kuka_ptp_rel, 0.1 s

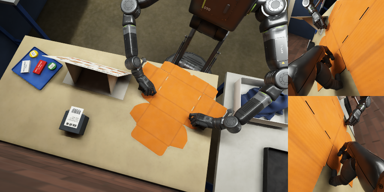R joints 69 37 -92 73 122 -31 -92, 567 -113 802, 41 14 -90, -4 99 14, 28, tips 15 17 107, 16 76 108, 6 44 74, -10 40 66, -22 39 60. L joints 65 42 -81 59 130 -51 -110, 574 230 802, 36 -16 -92, 7 99 -14, 28, tips 15 -17 107, 16 -76 108, 6 -44 74, -10 -40 66, -21 -39 59. Torso joints 305. Base. Camera 866 85 1818, -26 -19 -95, -54 84 -2

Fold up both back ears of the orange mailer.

R: PTP_REL {A1 0.29, A2 0.22, A3 -0.19, A4 0.49, A5 -0.17, A6 0.10, A7 0.46}
R: GRIP(27.2)
L: PTP_REL {A1 1.09, A2 0.45, A3 -1.98, A4 0.60, A5 1.54, A6 0.66, A7 -0.29}
L: GRIP(27.7)
